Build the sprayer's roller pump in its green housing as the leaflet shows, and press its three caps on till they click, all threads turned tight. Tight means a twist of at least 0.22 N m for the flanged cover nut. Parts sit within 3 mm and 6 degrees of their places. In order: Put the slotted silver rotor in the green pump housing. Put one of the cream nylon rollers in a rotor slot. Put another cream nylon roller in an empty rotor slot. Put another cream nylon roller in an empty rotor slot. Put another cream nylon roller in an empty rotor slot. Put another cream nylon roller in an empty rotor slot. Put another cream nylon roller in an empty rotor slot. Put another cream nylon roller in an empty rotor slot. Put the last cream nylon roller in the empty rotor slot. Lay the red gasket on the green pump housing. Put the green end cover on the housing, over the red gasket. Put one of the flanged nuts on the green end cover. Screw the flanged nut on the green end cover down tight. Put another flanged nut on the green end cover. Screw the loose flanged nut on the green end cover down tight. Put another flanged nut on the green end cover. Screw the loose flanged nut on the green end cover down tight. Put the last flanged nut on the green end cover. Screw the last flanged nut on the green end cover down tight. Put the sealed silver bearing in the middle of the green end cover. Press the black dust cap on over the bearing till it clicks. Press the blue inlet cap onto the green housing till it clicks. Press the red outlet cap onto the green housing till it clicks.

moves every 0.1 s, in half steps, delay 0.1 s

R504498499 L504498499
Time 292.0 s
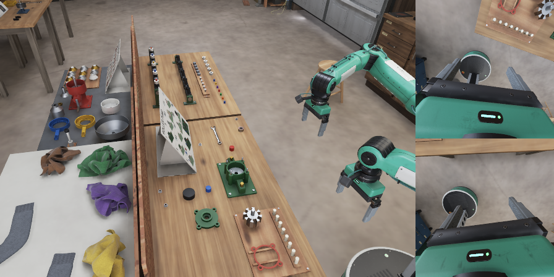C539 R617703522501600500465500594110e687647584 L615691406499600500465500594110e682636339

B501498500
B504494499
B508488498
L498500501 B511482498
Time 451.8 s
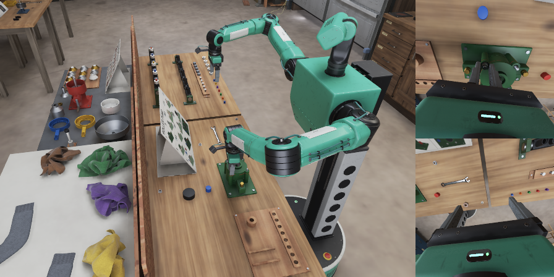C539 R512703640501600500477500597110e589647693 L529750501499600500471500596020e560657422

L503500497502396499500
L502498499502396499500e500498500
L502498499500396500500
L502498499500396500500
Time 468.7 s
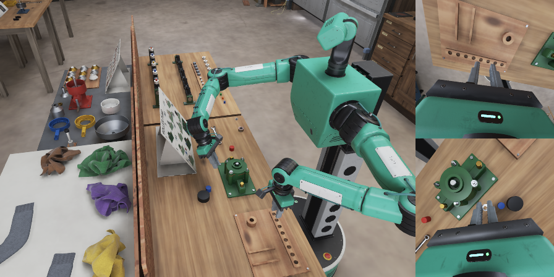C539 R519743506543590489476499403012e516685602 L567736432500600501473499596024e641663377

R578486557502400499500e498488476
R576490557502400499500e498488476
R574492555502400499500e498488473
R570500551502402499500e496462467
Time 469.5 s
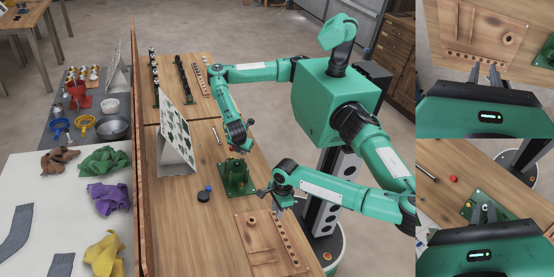C539 R546742526523589540587500451012e515678594 L567736432500600501473499596024e640663377

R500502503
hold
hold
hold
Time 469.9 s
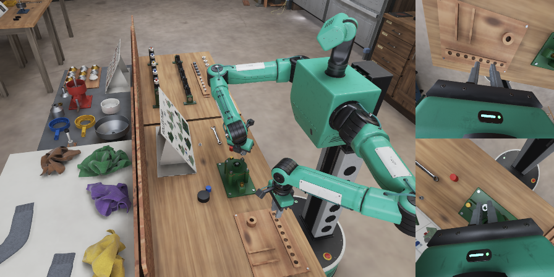C539 R546743526522589540587500451012e515678594 L567736432500600501473499596024e640663377

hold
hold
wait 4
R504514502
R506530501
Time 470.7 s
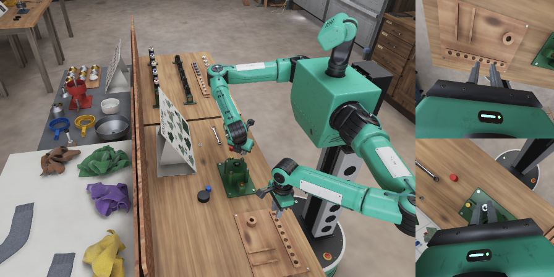C539 R546744526522589540587500451012e515679594 L567736432500600501473499596024e640663377

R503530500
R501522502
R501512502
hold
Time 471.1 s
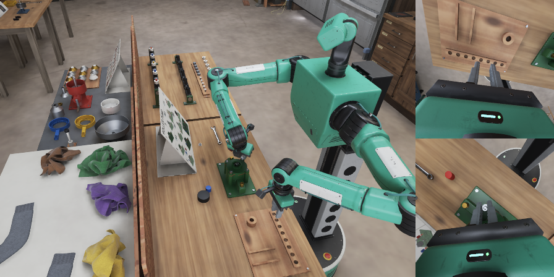C539 R546749526523589540587500451012e516682593 L567736432500600501473499596024e640663377

R503502503500500500500
hold
R503502503500500500510
hold
hold
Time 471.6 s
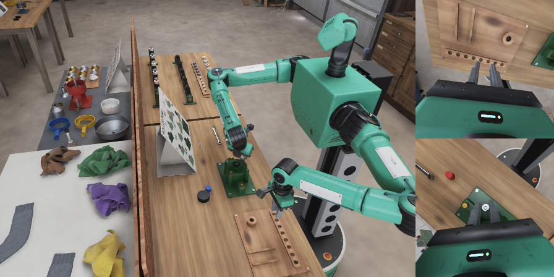C539 R546750526523589540587500451022e516682593 L567736432500600501473499596024e640663377

hold
R501498502497500500500
R500498500488500505500
R500500500479500512500
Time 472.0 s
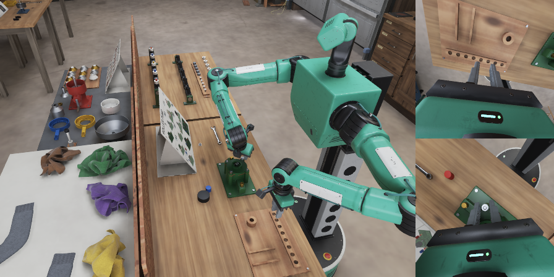C539 R546750525521591537587499451022e516682595 L567736432500600501473499596024e640663377

R500500500474500516500
R499500498472498516500
R499500498472500516500e500492541
R499500498473500514500
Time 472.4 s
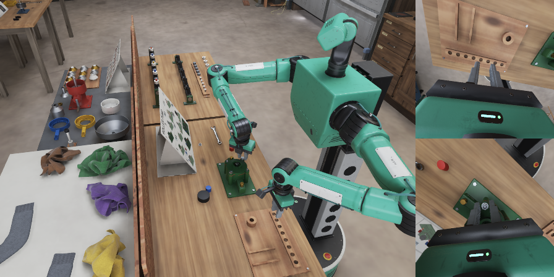C539 R546750525510598517587500451022e516681603 L567736432500600501473499596024e640663377

R499498498473500514500
R500498500475500513500
R501498502485500507500
hold
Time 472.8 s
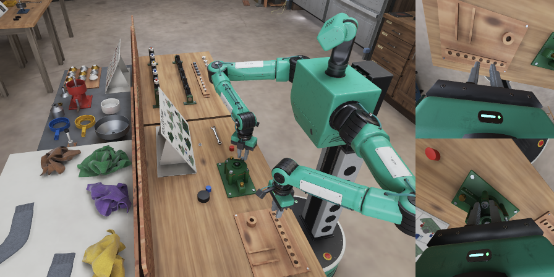C539 R546750524501600501587499452022e516681611 L567736432500600501473499596024e641663377

R500500500498500501500
hold
hold
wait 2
R503498503500500500478
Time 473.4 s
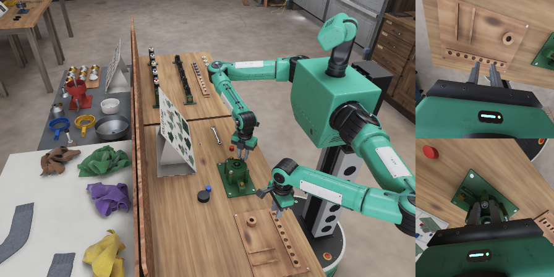C539 R545750524501600500587499452022e516681611 L567736432500600501473499596024e640663377

hold
hold
hold
R501498502500524500500
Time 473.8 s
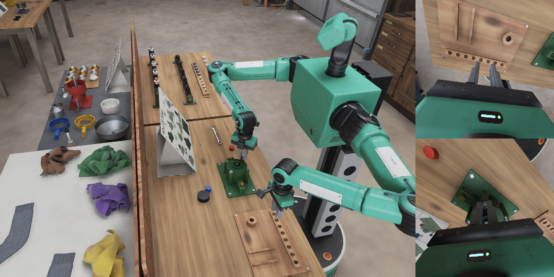C539 R545750524501600500587499452012e516681611 L567736432500600501473499596024e640663377

R501498502500568500500
R501498502500598500500
R501498502500606500500
R501498502500608500500
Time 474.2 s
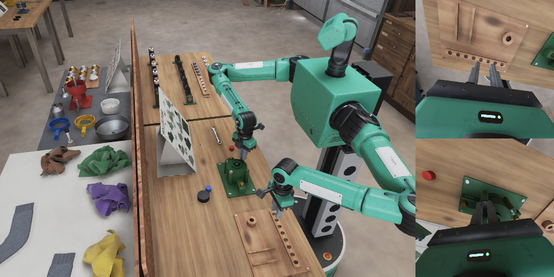C539 R545750524501600500549500413012e517685612 L567736432500600501473499596024e641663377

R501498502500608500500
R501498502500608500500e504518502
R501498502500606500500
R501498502500606500500
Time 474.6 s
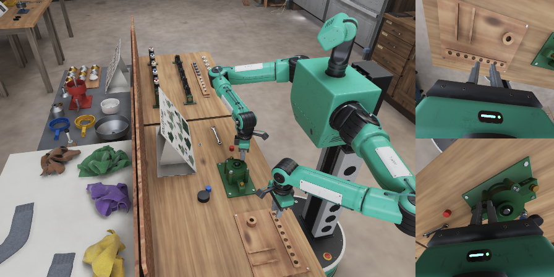C539 R545750524501600500469500405012e518690612 L567736432500600501473499596024e640663377

R503498503500608500500
R503498503500608500500
R503498503500608500500e504518505
R503498503500608500500
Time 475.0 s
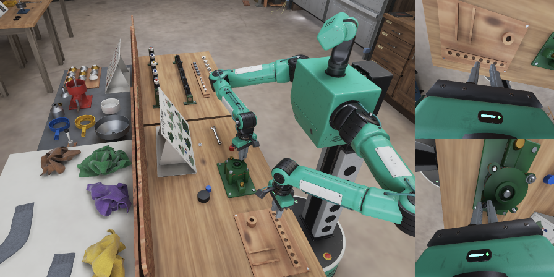C539 R545750524500600500405501469012e519695613 L567736432500600501473499596024e640663377

R503498503500606500500
R503498503500606500500
R503500503500608500500
R503500503500608500500
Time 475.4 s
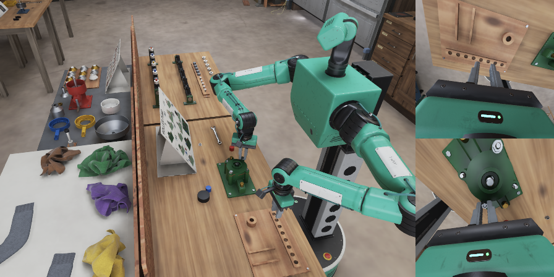C539 R545750524500600500408500539012e521702613 L567736432500600501473499596024e640663377

R503500503499608498500
R503500503499606498500e511526501
R503500503500606500500
R503500503500608500500e507518499
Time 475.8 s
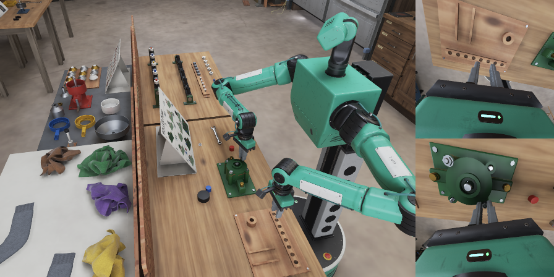C539 R545750524501600500467500594012e524708613 L567736432500600501473499596024e640663377

R503500503500608500500e500500500
R503500503500608500500
R503500503500608500500
R501500504500582500500e509522498
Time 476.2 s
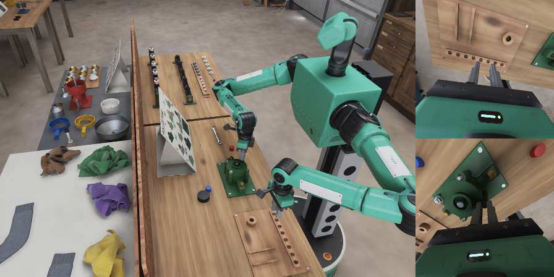C539 R545751524501600500548499588012e525712613 L567736432500600501473499596024e640663377

R503500503500538500500
hold
hold
R503500503500500500510
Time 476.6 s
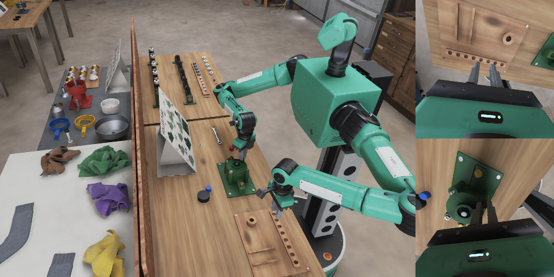C539 R545751524501600500570499572012e526713613 L567736432500600501473499596024e640663377

R503500503500500500508
R500498503500492500500
R500498503500454500500
R501498502500416500500
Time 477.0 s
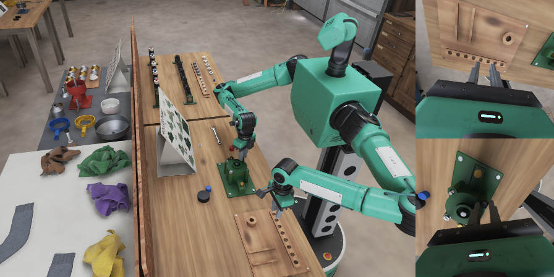C539 R545751524501600501564499577020e525712613 L567736432500600501473499596024e640663377

R501498502500400500500
R501498502499396498500
R503498503499394498500e487464503
R501498502498396501500
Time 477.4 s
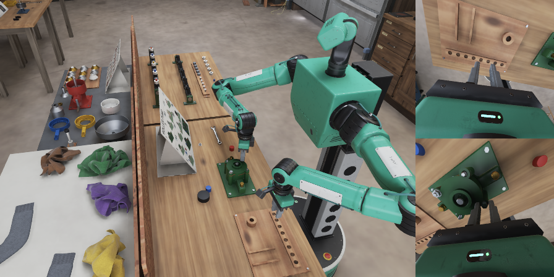C539 R546751524501600500483500599020e522705613 L567736432500600501473499596024e640663377

R501498502498396501500
R501498502500396500500
R501498502500396500500
R503498503500396500500
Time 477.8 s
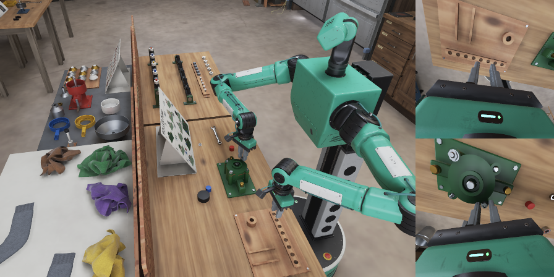C539 R545751524501600500423500564020e520699613 L567736432500600501473499596024e640663377

R503498503500396500500e490468498
R501498502500396500500
R501498502500396500500
R501498502500396500500
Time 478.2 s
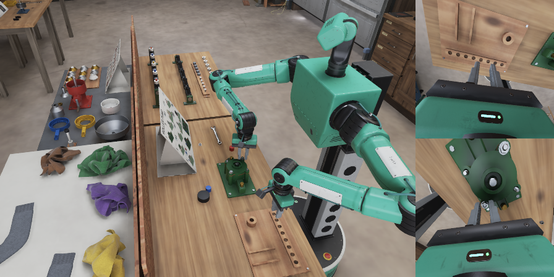C539 R545751524501600500402501479020e518693613 L567736432500600501473499596024e640663377

R503498503500394500500
R501498502500396500500
R501500502500396500500e495476497
R501498502498396501500
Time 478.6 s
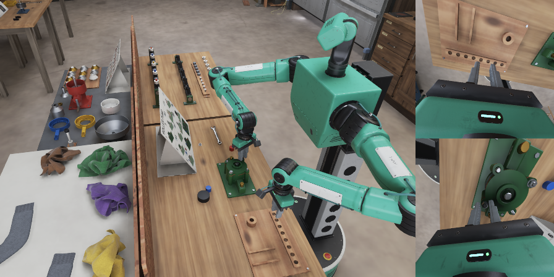C539 R546751524501600501439501421020e517688612 L567736432500600501473499596024e640663377

R503498503498396501500
R501498504500396500500
R501498502500396500500
R501498502500396500500e496476495
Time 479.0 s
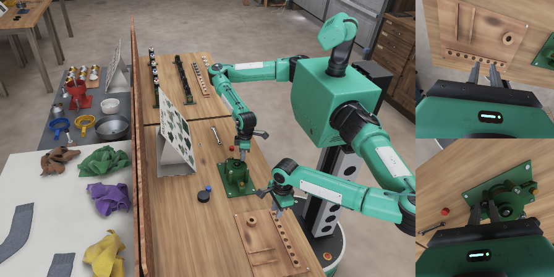C539 R545751524501600500515500401020e517683611 L567736432500600501473499596024e640663377

R501498502500396500500
R501498502500396500500
R501498502500396500500
R503498503499402498500
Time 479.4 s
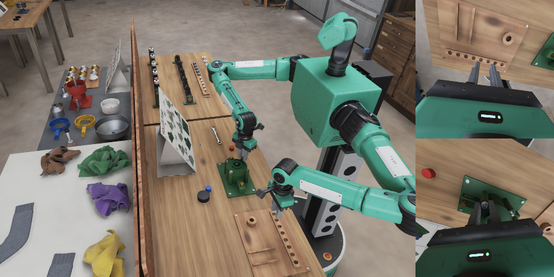C539 R545751524500600501582500442020e516679610 L567736432500600501473499596024e640663377

R503500503499440498500
R500498503500480500500
hold
hold
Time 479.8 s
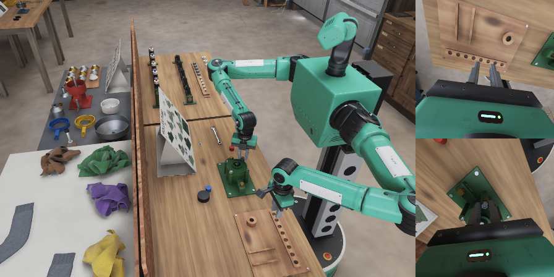C539 R545751524501600501597499476020e516677610 L567736432500600501473499596024e640663377

R503500503498502501480
hold
R503498503500500500500
hold
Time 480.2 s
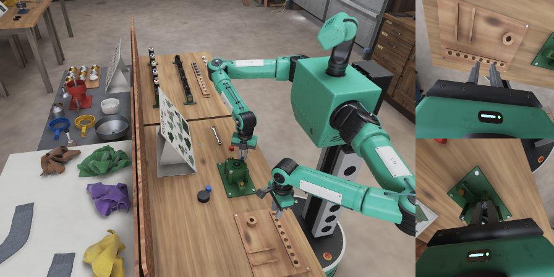C539 R545751524501600500597499475012e516678610 L567736432500600501473499596024e640663377

R503498503500508500500
R501498502500544500500
R503498503500584500500e501512502
R503498503500602500500
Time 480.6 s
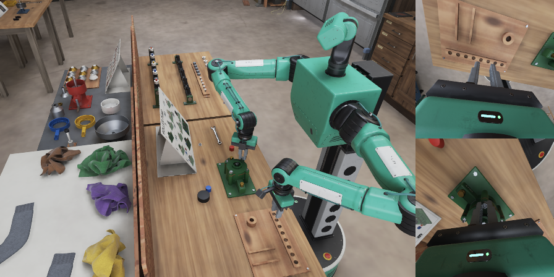C539 R545751524501600500583500445012e516679611 L567736432500600501473499596024e640663377

R503498503500604500500
R503498503500604500500
R503498503500604500500e503518503
R503498503500604500500
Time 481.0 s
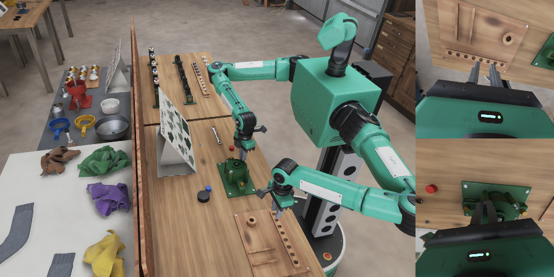C539 R545751524501600500528500404012e517683612 L567736432500600501473499596024e640663377

R503498503500604500500
R503498503500604500500e503518503
R503498503500604500500
R503498503500604500500
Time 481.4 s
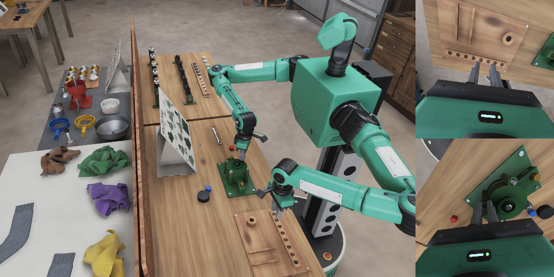C539 R545751524500600500450501413012e517688612 L567736432500600501473499596024e640663377

R501498502500604500500
R501498502500604500500
R503498503500606500500e505520503
R503498503500604500500
